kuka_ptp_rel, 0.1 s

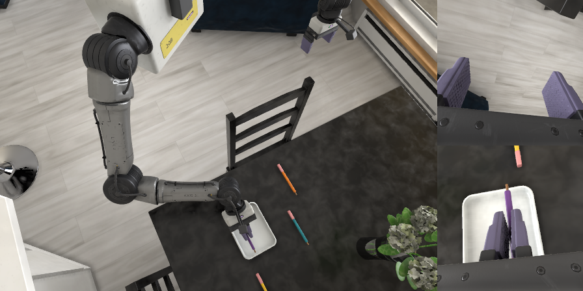R joints 16 43 -32 98 -5 -69 -107, 556 -417 812, 65 -45 -61, -57 -82 0, 8. L joints 65 58 -66 114 -99 90 24, 475 278 986, 5 -12 -99, -48 -87 8, 94. Torso joints 428. Base. Camera 490 -503 1774, -16 31 -94, 88 48 1

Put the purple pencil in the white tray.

R: PTP_REL {A1 -0.24, A2 -0.45, A3 -0.34, A4 -1.41, A5 -0.79, A6 1.26, A7 0.65}
R: GRIP(0.0)
